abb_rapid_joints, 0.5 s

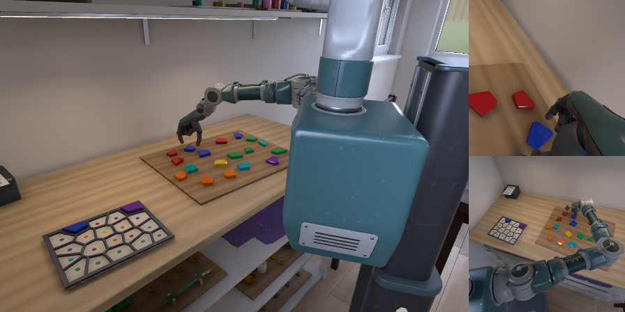R joints 64 83 -71 81 88 -45 0, 539 -533 49, 1 -1 -100, 100 -5 1, 34, tips 15 13 124, 15 81 126, 6 44 74, -10 40 66, -21 40 59. Torso joints 605. Base. Camera 87 480 503, 23 -88 -42, -96 -27 2
MoveAbsJ [64.1,83.5,-71.1,80.9,87.6,-45.3,-0.2], vmax, fine, tool0;
g_MoveTo 33.7;
Set_thumb [15.0,13.4,124.3];
Set_index [15.0,80.7,125.6];
Set_middle [6.2,43.5,74.1];
Set_ring [-10.1,39.8,66.1];
Set_little [-21.3,39.6,59.1];
Set_torso [605.5];
Set_base [0.0,0.0,0.0];

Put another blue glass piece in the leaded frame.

MoveAbsJ [61.9,82.1,-71.7,77.8,90.0,-42.2,-3.1], vmax, fine, tool0;
g_MoveTo 25.6;
Set_thumb [15.0,19.5,124.3];
Set_index [15.0,74.5,125.6];
Set_middle [6.2,43.6,73.5];
Set_ring [-10.1,39.7,66.1];
Set_little [-21.8,39.7,58.6];
